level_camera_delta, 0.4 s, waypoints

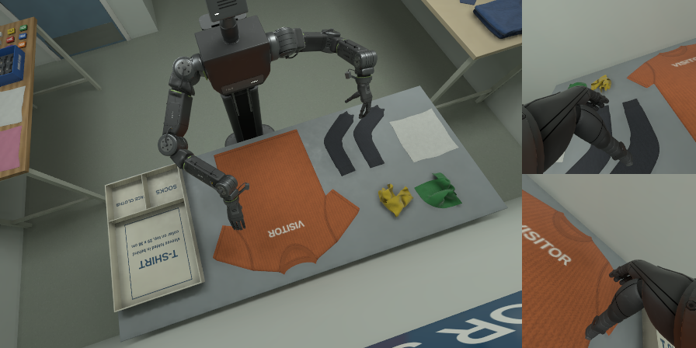R -164 1056 192, 0 100 0, 22 0 -97, 81, tips 13 -10 103, 18 89 104, 3 90 105, -11 90 102, -24 88 86. L 360 923 653, -31 94 -14, -55 -6 83, 81, tips 13 10 103, 18 -89 104, 3 -90 105, -11 -90 102, -24 -88 86. Base. Camera 1187, -6 93 35, 100 7 0

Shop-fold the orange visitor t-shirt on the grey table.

R500500500500500500500t500500500i500500500m500500500r500500500l500500500 L448606378502494529500 B500500500
